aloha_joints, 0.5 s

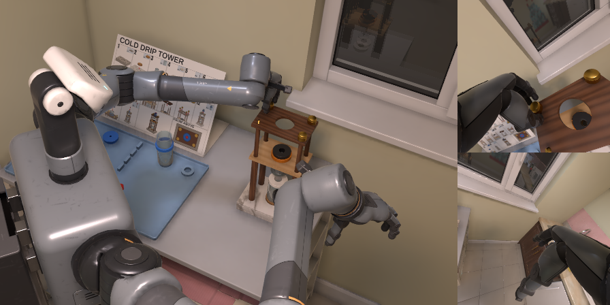R joints 79 94 -65 133 75 -69 64, 541 -223 1337, 0 0 -100, 100 0 0, 96, tips 17 -13 122, 29 106 123, 6 107 125, -18 107 121. L joints 37 54 -36 96 28 -90 80, 650 353 1157, 1 0 -100, -70 -72 0, 31, tips 17 -23 123, 26 -71 125, 6 -70 124, -13 -40 67. Torso joints 868. Base. Camera -14 -780 2315, 30 62 -72, 91 -40 3
[0.644, 0.937, -0.621, 1.674, 0.484, -1.565, 1.394, 0.32, 0.017, -0.023, 0.123, 0.026, -0.071, 0.125, 0.006, -0.070, 0.124, -0.013, -0.040, 0.067, 1.379, 1.642, -1.141, 2.315, 1.301, -1.199, 1.114, 1.00, 0.017, -0.013, 0.122, 0.029, 0.106, 0.123, 0.006, 0.107, 0.125, -0.018, 0.107, 0.121, 0.868, 0.000, 0.000, 0.000]

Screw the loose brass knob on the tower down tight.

[0.658, 0.931, -0.628, 1.659, 0.491, -1.569, 1.375, 0.20, 0.017, -0.029, 0.123, 0.025, -0.063, 0.125, 0.006, -0.063, 0.124, -0.013, -0.040, 0.066, 1.379, 1.642, -1.140, 2.314, 1.301, -1.199, 1.114, 1.00, 0.017, -0.013, 0.122, 0.029, 0.106, 0.124, 0.006, 0.107, 0.125, -0.018, 0.107, 0.121, 0.868, 0.000, 0.000, 0.000]
